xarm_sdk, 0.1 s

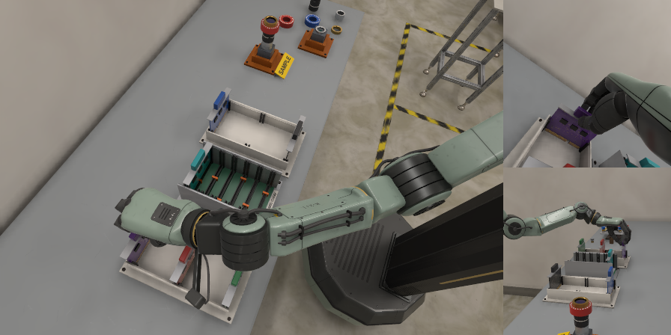R 704 506 112, 43 4 -90, 90 8 43, 13, tips 19 39 149, 27 71 150, 5 71 150, -16 67 146. Camera 470 584 698, 15 -47 -87, -89 -46 9
arm.set_servo_cartesian([704.1, 505.9, 112.2, 154.3, -0.1, 95.0])
arm.set_gripper_position(95)
arm.move_thumb(19.4, 39.1, 149.2)
arm.move_index(26.8, 70.8, 150.1)
arm.move_middle(4.6, 71.3, 150.4)
arm.move_ring(-16.1, 67.1, 145.5)

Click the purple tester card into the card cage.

arm.set_servo_cartesian([704.4, 505.8, 111.8, 154.3, -0.1, 95.0])
arm.set_gripper_position(0)
arm.move_thumb(20.4, 50.1, 146.1)
arm.move_index(26.8, 67.9, 149.1)
arm.move_middle(5.6, 67.3, 149.4)
arm.move_ring(-16.1, 65.2, 145.4)
